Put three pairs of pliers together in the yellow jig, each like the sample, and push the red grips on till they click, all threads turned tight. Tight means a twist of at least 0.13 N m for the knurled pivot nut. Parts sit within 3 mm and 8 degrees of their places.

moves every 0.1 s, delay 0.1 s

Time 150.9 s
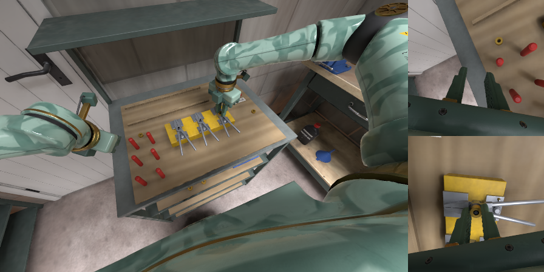C556 R518608350501600500569499428018e583530327 L426594309479586546593532482030e377530248

R500500499500500500511
hold
hold
R500499500
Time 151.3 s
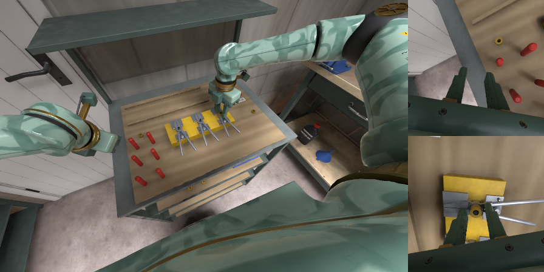C556 R518608350501600500569499428029e583530327 L426594309479586546593532482030e377530248

R500499500500488500500e499498500
R500499500500467500500
R500499500500452501500
R501500499500447501500
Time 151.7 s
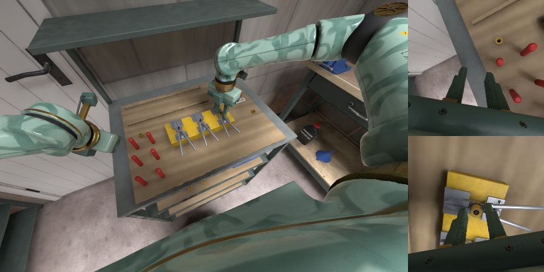C556 R518608350501600500583499444029e583530327 L426594309479586546593532482030e377530248

R501500500501447500500
R501499500501447500500
R500499499500446500500
R500500499500446500500
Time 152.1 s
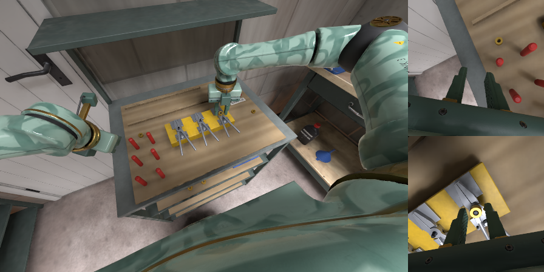C556 R518608350501600500598499519029e584535327 L426594309479586546593532482030e377530248

R500500500500447500500
R500500500500447500500
R500499499500446500500
R501500499501446500500
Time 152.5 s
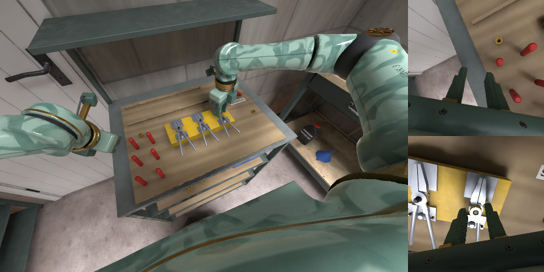C556 R518608350501600500556500583029e585539327 L426594309479586546593532482030e377530248

R501500500501447500500
R500499500500447500500e500505500
R500499500500446500500
R500500499500446500500
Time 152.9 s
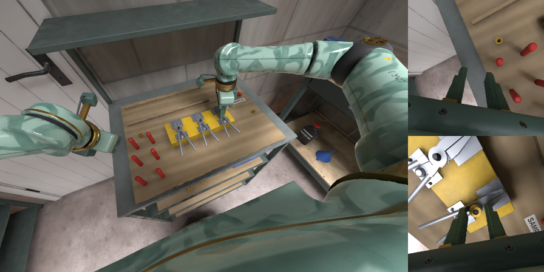C556 R518608350501600500481500598029e586542326 L426594309479586546593532482030e377530248

R500500499500447500500
R500499500501447500500
R500500500501446500500
R500500500500446500500
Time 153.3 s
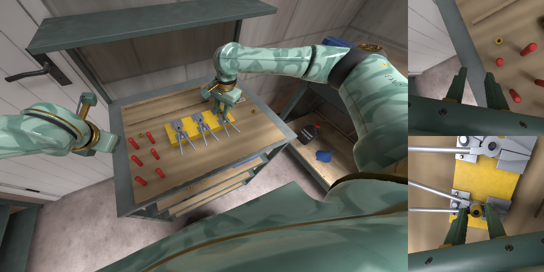C556 R518608350501600500417501556029e586546326 L426594309479586546593532482030e377530248

R500499499500447500500
R500499499500447500500
R500499499500446500500
R500500500500446500500
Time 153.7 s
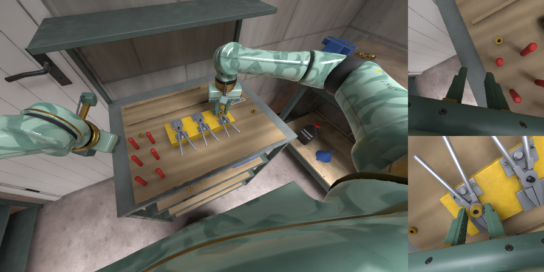C556 R518608350501600500402501481029e586549325 L426594309479586546593532482030e377530248

R500500500500458500500e501504499
R500500500500479500500
hold
hold
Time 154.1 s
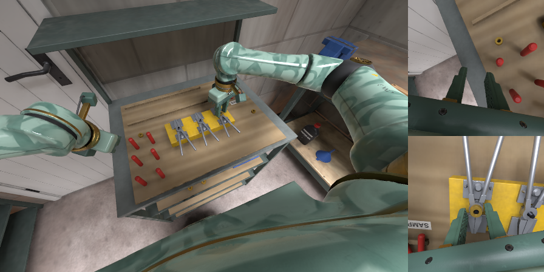C556 R518608350501600500428501430029e586551325 L426594309479586546593532482030e377530248

R500499499500501501482
hold
hold
hold
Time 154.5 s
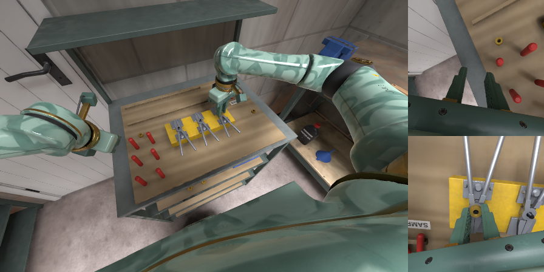C556 R518608350500600500428500430018e586551325 L426594309479586546593532482030e377530248

R500500499500512500492
R500500499500533500500
R500500499500548500500
R500500500500553500500
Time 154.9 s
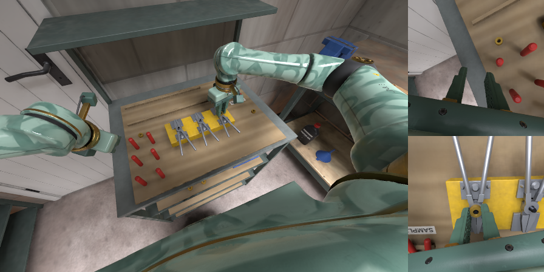C556 R518608350500600501415500448018e586551325 L426594309479586546593532482030e377530248

R501500500500553500500
R501500500500553500500
R500500499500553500500
R500500499500554499500
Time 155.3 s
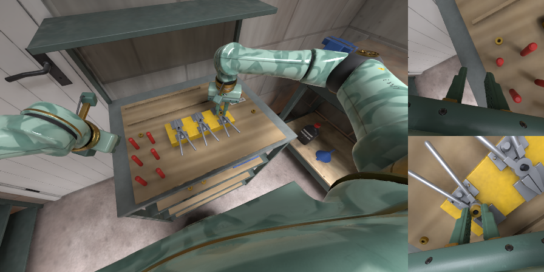C556 R518608350500600501402500522018e586547326 L426594309479586546593532482030e377530248

R500500499499554500500
R500500500499554500500
R500500500500553500500
R500500500500553500500
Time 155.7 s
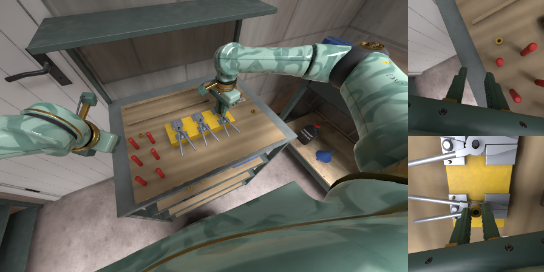C556 R518608350501600500447500585018e586544326 L426594309479586546593532482030e377530248

R500500500500554500500
R500500500500554500500
R500500500500553500500
R500500500500553500500
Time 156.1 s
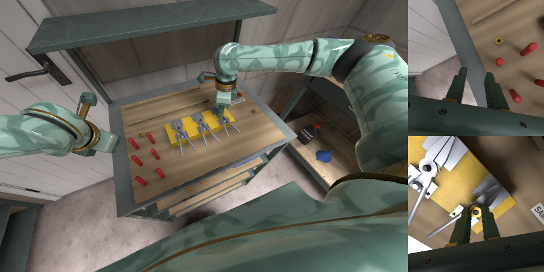C556 R518608350501600500523500597018e585540327 L426594309479586546593532482030e377530248

R500500500500554500500
R500500500500554500500e499488500
R500500500500553500500
R500500500500553500500
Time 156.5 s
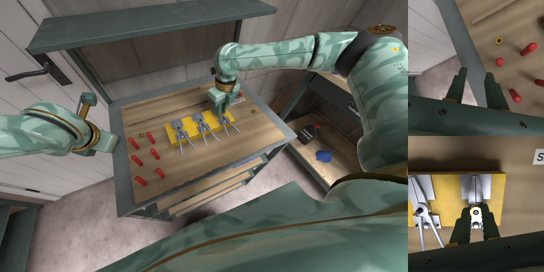C556 R518608350501600500585499553018e585537327 L426594309479586546593532482030e377530248

R500500500500554500500
R500500500500554500500
R500500500500554500500
R500500500500553500500
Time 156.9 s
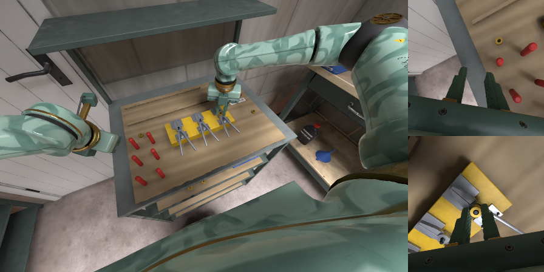C556 R518609350501600500597499478018e583533327 L426594309479586546593532482030e377530248

R500500500500542500500
R500500500500521500500
hold
hold
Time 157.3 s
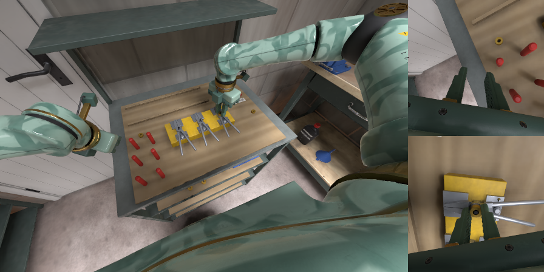C556 R518609350501600500570499428018e583530327 L426594309479586546593532482030e377530248

R500500500501500500511
hold
hold
hold
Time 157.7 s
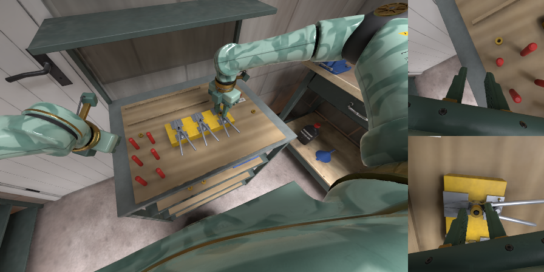C556 R518609350501600500569500428029e583530327 L426594309479586546593532482030e377530248

R501500499500496500500
R501500499500478500500
R500499499500458500500
R500499499500448500500
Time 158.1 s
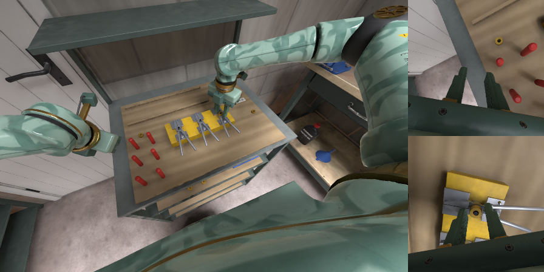C556 R518609350501600500583500444029e583531327 L426594309479586546593532482030e377530248

R500499500500447500500
R500500500500447500500
R500500500500447500500
R500500499500446500500
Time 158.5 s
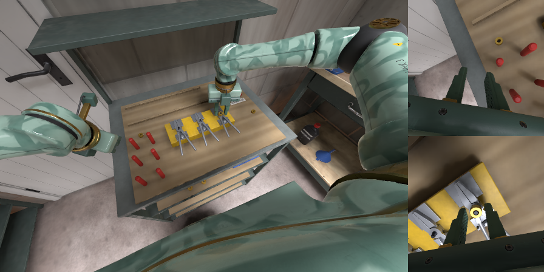C556 R518609350501600500598499519029e584535327 L426594309479586546593532482030e377530248

R501499499500446500500e501505500
R501500499500447500500
R500499500500447500500
R500499500500446500500
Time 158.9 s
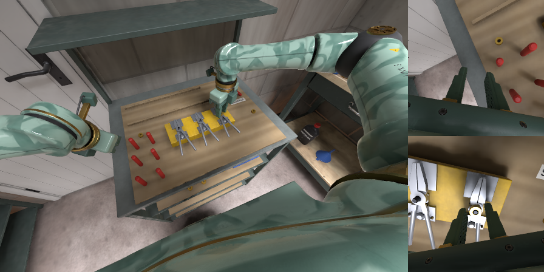C556 R518608350501600500556500583029e585538327 L426594309479586546593532482030e377530248

R500500500500446500500
R500500499500447500500
R500499499501447500500
R500499500501446500500
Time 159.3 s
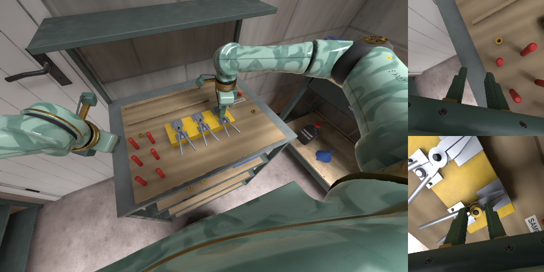C556 R518608350501600500481500598029e585542326 L426594309479586546593532482030e377530248

R500500500500446500500
R500500500500447500500
R500500499500447500500
R500499499500446500500
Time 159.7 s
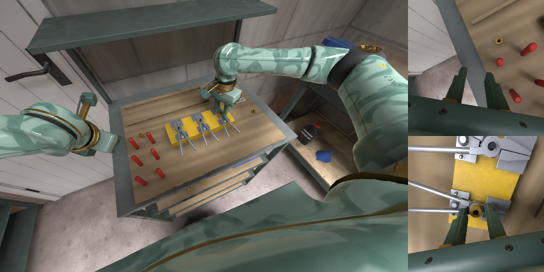C556 R518608350501600500417501556029e586546326 L426594309479586546593532482030e377530248

R500499500500446500500
R501500500500447500500e501505499
R500500500500447501500
R500500499500446501500
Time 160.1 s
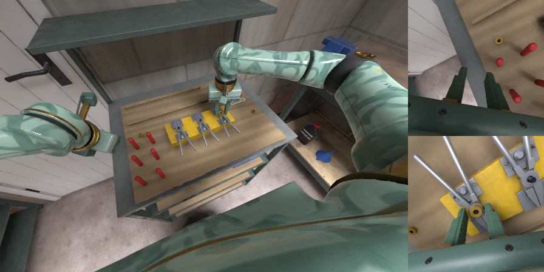C556 R518608350501600500402501481029e586549326 L426594309479586546593532482030e377530248

R500499499501450500500
R500499499501468500500
hold
hold
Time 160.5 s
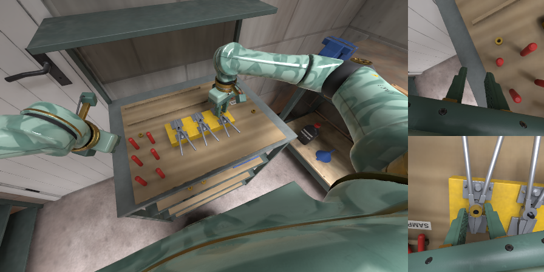C556 R518608350500600501428501430029e586552325 L426594309479586546593532482030e377530248

R500500500500501500482
hold
hold
R501499499500500500500
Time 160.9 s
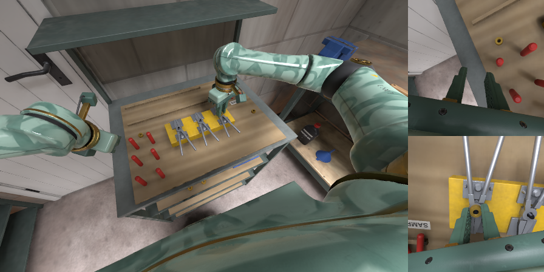C556 R518608350500600501428501431018e586552325 L426594309479586546593532482030e377530248

R501500499500503500500
R501500499500522500492
R501500499500543500500
R500500500500554500500
R500500499499555500500
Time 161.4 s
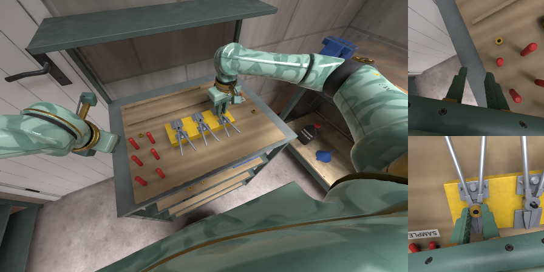C556 R518608350500600501410501456018e586550325 L426594309479586546593532482030e377530248

R500500499499555500500
R500500499500555500500
R501500499500555499500
R501500499500556500500
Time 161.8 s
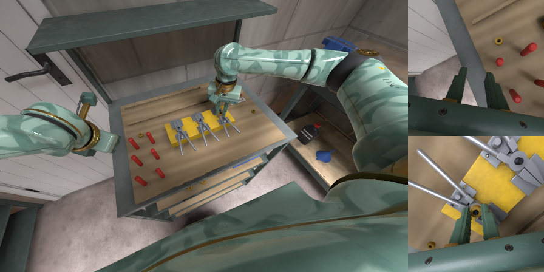C556 R518608350500600501406500535018e586547326 L426594309479586546593532482030e377530248

R500500500499556500500
R500500500499555500500
R500500499500555500500
R500500499500555500500
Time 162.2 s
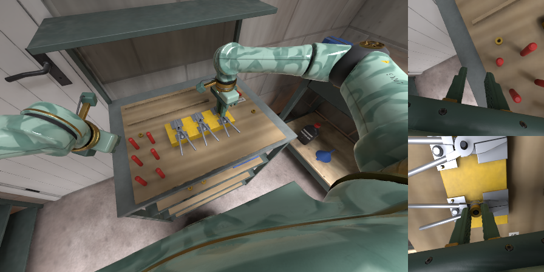C556 R518608350501600500461500592018e586543326 L426594309479586546593532482030e377530248

R500500499500555500500
R500500500500555500500
R500500500500556500500e498488501
R500500500499556500500
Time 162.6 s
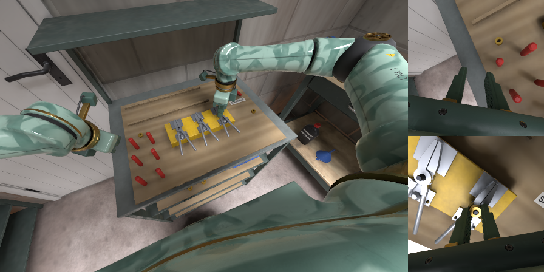C556 R518608350501600501539499592018e585540327 L426594309479586546593532482030e377530248

R500500500500555500500
R500500500500555500500
R500500500500556500500
R500500500500553500500
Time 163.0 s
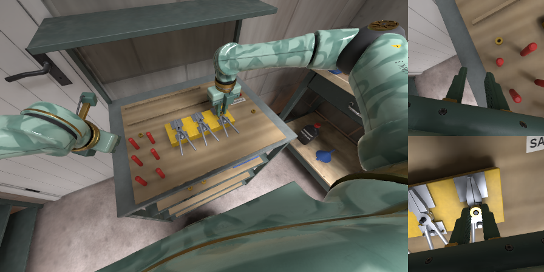C556 R518608350501600500593499535019e584535327 L426594309479586546593532482030e377530248

R500500499500534500500
hold
hold
hold
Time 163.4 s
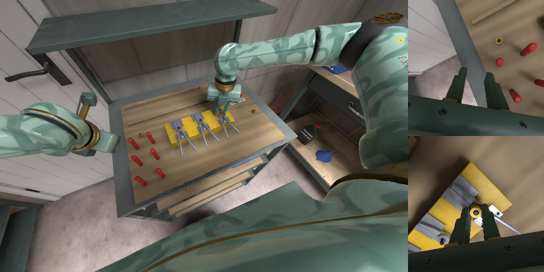C556 R518608350501600500599499486018e584533327 L426594309479586546593532482030e377530248

hold
R500499500500520500500
R500499500500538500500
R500499500500530500500
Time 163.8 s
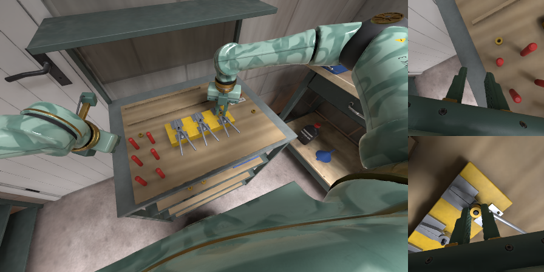C556 R518608350501600500597499476018e584533327 L426594309479586546593532482030e377530248

hold
hold
hold
R500499500501511500500
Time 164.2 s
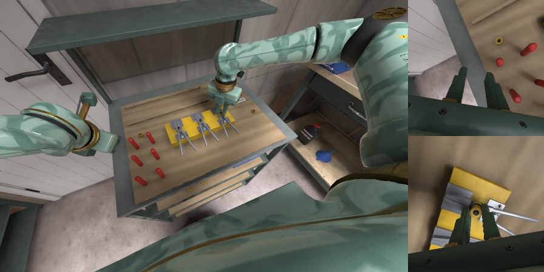C556 R518608350501600499588499452019e583531327 L426594309479586546593532482030e377530248

R500499500501520500500
R500499499500516500500
hold
hold
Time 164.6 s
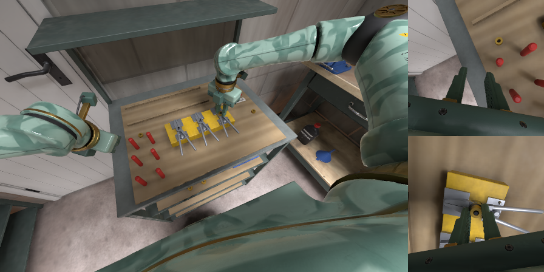C556 R518608350501600500577499436019e583530327 L426594309479586546593532482030e377530248

R500500500500500500510
hold
R500497499
R501486499
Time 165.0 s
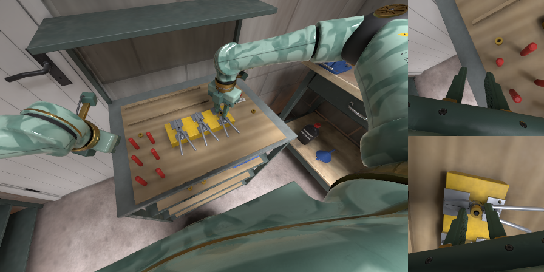C556 R518608350501600500577499436029e583530327 L426594309479586546593532482030e377530248

R502477500500498500505
R506481502500491500500
R511493503500485500500
R514501504500482500500
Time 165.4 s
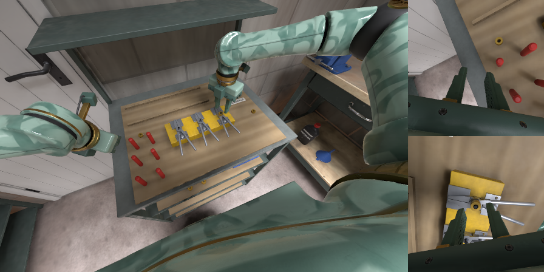C556 R519602350501600500580499440034e585527326 L426594309479586546593532482030e377530248

R514503504500482500500
R514503504500482500500
R513504505500482500500
R513504505500481500500
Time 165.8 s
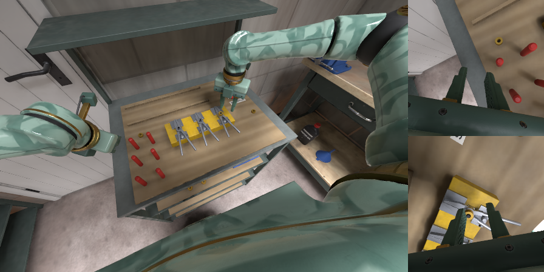C556 R525603352501600500593499463034e590530324 L426594309479586546593532482030e377530248

R514504504500482500500
R514503504500482500500
R513503504500482500500
R513504505500482500500
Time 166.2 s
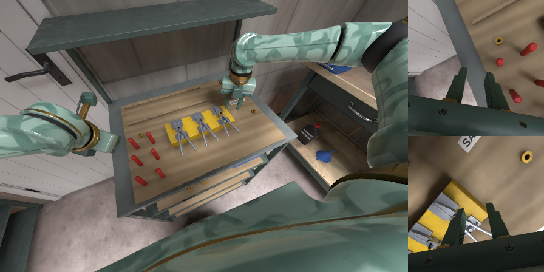C556 R530604354501600500599499489034e594533323 L426594309479586546593532482030e377530248

R513504505501482500500
R514504505501482500500
R514504504500481500500
R514503504500482500500
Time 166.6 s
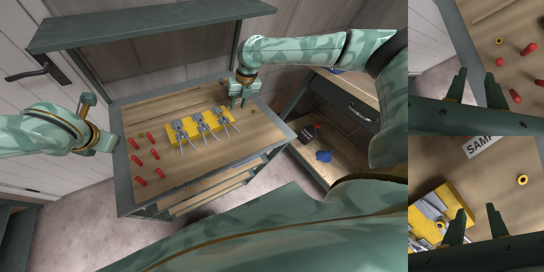C556 R536606356501600500599499516034e597535321 L426594309479586546593532482030e377530248

R513503504500482500500
R513504505500482500500e506501496
R513504505500482500500
R514503504501482500500
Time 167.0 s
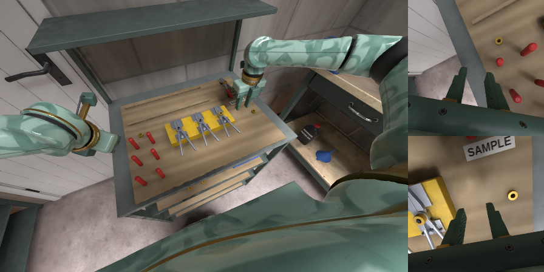C556 R542608358501600499591500542034e600537319 L426594309479586546593532482030e377530248

R514504504501481500500
R513504504500481500500
R513503505500482500500
R514504505500482500500
